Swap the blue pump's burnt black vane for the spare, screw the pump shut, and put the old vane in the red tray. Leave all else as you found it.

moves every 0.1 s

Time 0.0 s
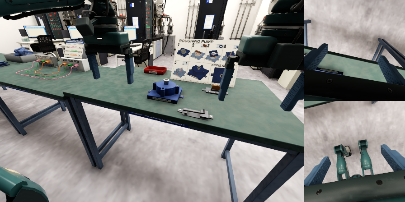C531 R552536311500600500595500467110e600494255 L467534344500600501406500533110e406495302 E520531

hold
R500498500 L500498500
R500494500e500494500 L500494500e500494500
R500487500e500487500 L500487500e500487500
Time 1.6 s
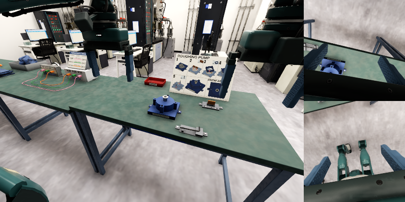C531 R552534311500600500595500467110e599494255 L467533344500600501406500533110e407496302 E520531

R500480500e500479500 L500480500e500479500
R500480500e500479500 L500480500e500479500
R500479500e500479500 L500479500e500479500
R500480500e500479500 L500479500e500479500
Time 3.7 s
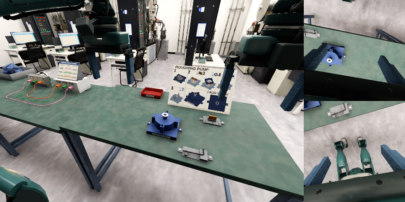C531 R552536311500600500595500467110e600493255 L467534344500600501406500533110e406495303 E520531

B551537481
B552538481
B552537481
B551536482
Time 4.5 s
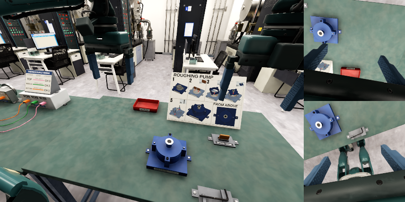C531 R552536311500600499595500467110e599493257 L467535344500600501406500533110e406495305 E520531

B532523489
B526519491
B519514493
B512509495
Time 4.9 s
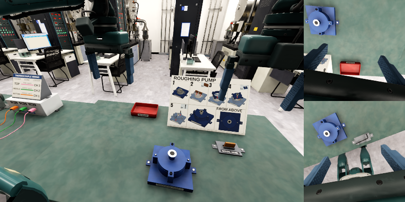C531 R552536311500600499595500467110e599493255 L467535344500600501406500533110e406495303 E520531

hold
hold
hold
hold
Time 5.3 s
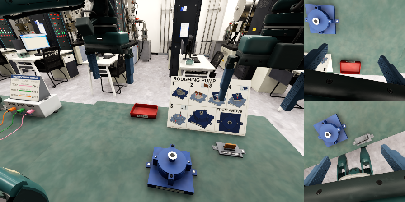C531 R552536311500600500595500467110e600493255 L467534344500600501406500533110e406495303 E520531

hold
E499502
E490518
E476543
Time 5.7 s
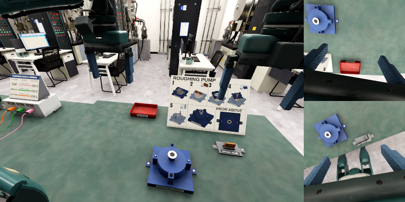C532 R551536312500600500595500468110e599493256 L466534344500600501405500532110e405495302 E519532

E463565
E461568
E472550
hold
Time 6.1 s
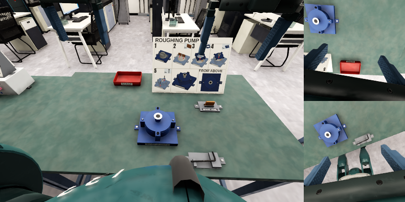C546 R539531321500600500598500482110e595489273 L450530341500600501402500518110e396491291 E511547

hold
hold
hold
hold
hold
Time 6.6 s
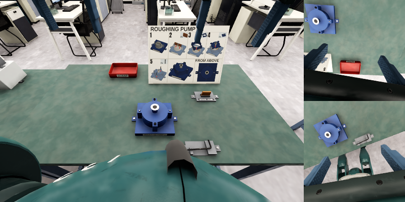C548 R537531322500600500599500484110e594488275 L448529340500600501401500516110e395490289 E510549

R505510502500507500491 L507509496500504500493
R510522504500515500475 L516520491500509500481
R517535506500523500500 L524531486500513500500
R520541508500529500470e514510497 L529537483499516500477e505504509
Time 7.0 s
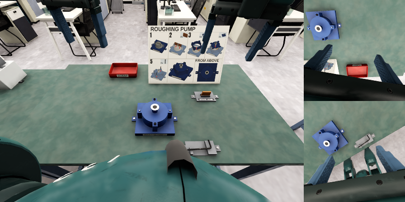C548 R542541324500600500592500460086e597491275 L456538336500600501405500530087e395491291 E510549

R522546509500532500500e514511497 L532541482499517500500e509503512
R522546509500532500471e513511499 L532542482500518500483e512503515
R523548509500533500500e512513500 L533542481500518499500e514504517
R522547509501533500473e511513501 L532541481499518499484e518504519
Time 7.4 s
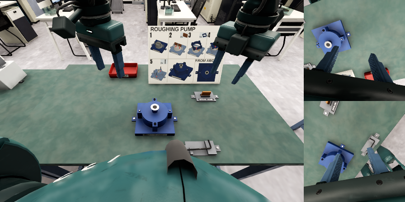C548 R551560328500600499564499423050e602495274 L469556329500600501415500553061e400492297 E510549

R523548508501533500500e510514502 L533542481499518500500e523505521
R523546509500533500476e508514503 L533541481500518500483e526505522
R522545508500532500500e509520505 L533542481500518499500e529507522
R520543508501530500486e511525506 L532542482500518499484e532508523
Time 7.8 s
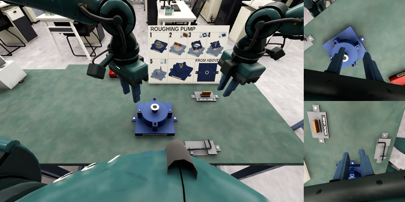C548 R560579331500600499522499403017e606502276 L483573321500600500432500574036e411494306 E510549

R516534506501524500500e511525505 L530540483500517499500e535510522
R512525505500518500500e509521503 L530538483500516499490
R507513503500510500500e505513502 L525532485499513500500
L518523489500510500500
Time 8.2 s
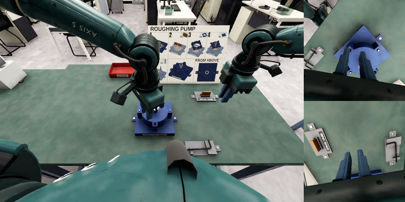C548 R564589333500600500500500400014e610511277 L494588315499600500449500586021e426499314 E510549

R500500500 L509512495500506499500
L503504498500502499500
hold
hold
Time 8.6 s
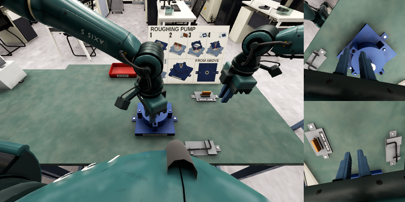C548 R564589333500600500500500400014e610511277 L496590314500600500452500588021e429500316 E510549

L502503502500504500500
L504508504500509500500
L507513506500514500500
L509517507500517500500
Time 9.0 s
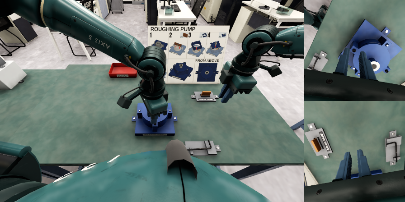C548 R564589333500600500501500400014e610511278 L498594316500600500466500594021e431503318 E510549

L508518506500515500500
L506520505500512500500
L503521502
L501520500e508508504
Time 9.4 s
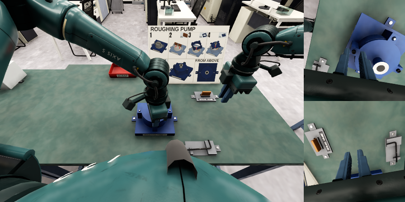C548 R564589333500600500501500400014e610511277 L500602317500600499479500598021e435509321 E510549

L501513500500501499500
hold
L500500500500500500500
hold
L500500500
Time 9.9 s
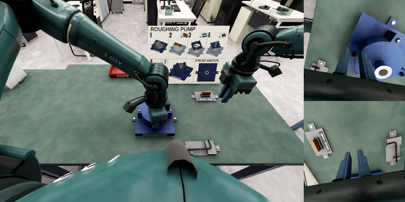C548 R564589333500600500501500400014e610511278 L500605317500600499480500598021e436511322 E510549

hold
L500501500500500500478
hold
hold
hold
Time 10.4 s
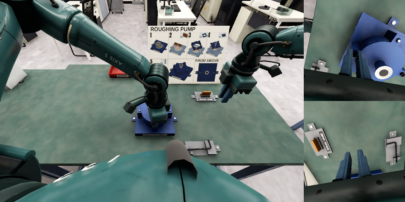C548 R564589333500600500501500400014e610511278 L500605317500600499480501598009e436511322 E510549

L499500501501496500500
L499500501501476500500
L500500501500453501500e504492497
L500500501500441501500
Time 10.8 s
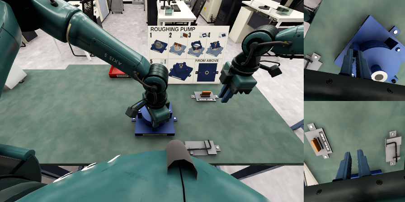C548 R564589333500600500501500400014e610511278 L500605317500600500459500591009e437509321 E510549

L500500502500438501500
L499500502501438501500e508487495
L499500502501438501500
L499500502501438501500e510485493
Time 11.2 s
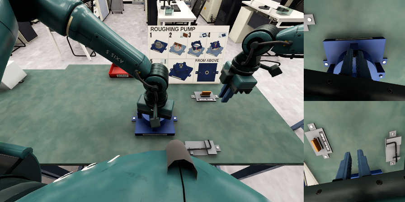C548 R564588333500600500501500400014e610511278 L500605317500600499401501516009e440505320 E510549

L498500503501438501500
L498500503500438502500e505494497
L498500503500438502500
L497500502501437502500e499500500
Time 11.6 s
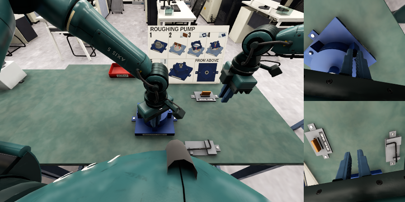C548 R564588333500600500501500400014e610511278 L501605317501600499424500435009e443502318 E510549

L497500502501438502500
L497500502500438502500e498501501
L497500502500437502500
L497499501501438502500e500499500
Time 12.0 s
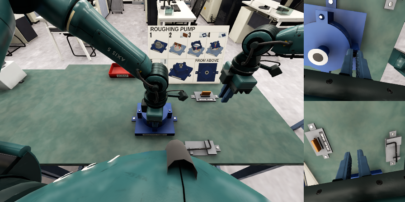C548 R564588333500600500501500400014e610511278 L501605317501600499502499400008e443502318 E510549

L497499501501438502500
L497500501500437502500e499500500
L497500501500437502500e500499499
L497500500500437502500e498502501
